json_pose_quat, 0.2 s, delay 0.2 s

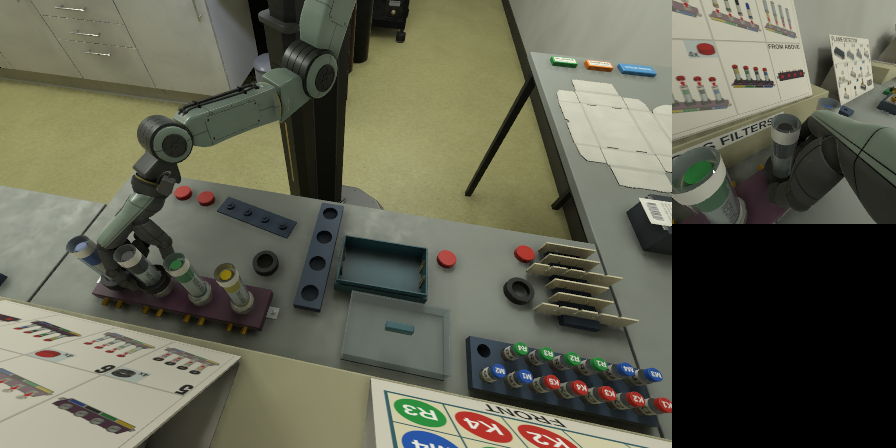R 141 -695 73, 47 -19 -86, -39 -92 -1, 30, tips 19 22 149, 19 89 150, 8 54 76, -13 51 67. Base. Camera 572 -648 622, -38 43 -82, 73 68 2
{"arm": {"position": [0.141, -0.695, 0.073], "rotation": [0.047, 0.945, -0.195, 0.258], "gripper": 0.030, "thumb": [0.019, 0.022, 0.149], "index": [0.019, 0.089, 0.150], "middle": [0.008, 0.054, 0.076], "ring": [-0.013, 0.051, 0.067]}, "base": [0.000, 0.000, 0.000]}

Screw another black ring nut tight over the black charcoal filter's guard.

{"arm": {"position": [0.141, -0.694, 0.056], "rotation": [0.048, 0.945, -0.195, 0.257], "gripper": 0.015, "thumb": [0.021, 0.041, 0.145], "index": [0.022, 0.069, 0.146], "middle": [0.008, 0.053, 0.076], "ring": [-0.013, 0.051, 0.068]}}
